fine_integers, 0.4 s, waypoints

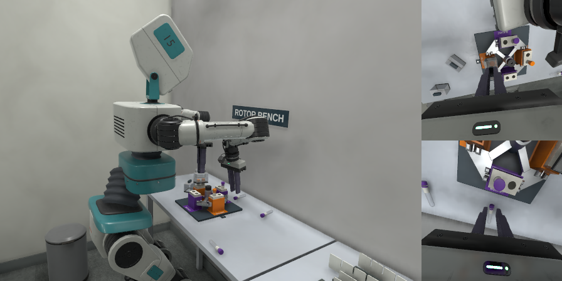R 477 -53 748, 18 3 -98, -16 99 0, 25. L 322 25 849, -7 -12 -99, 1 -99 12, 11. Base. Camera -306 -1068 1232, 52 84 -18, 85 -52 3
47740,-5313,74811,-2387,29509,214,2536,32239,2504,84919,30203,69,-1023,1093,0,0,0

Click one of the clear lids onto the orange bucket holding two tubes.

47824,-5327,73901,-2388,29511,214,2536,32242,2509,84401,30204,75,-1028,727,-8,0,0
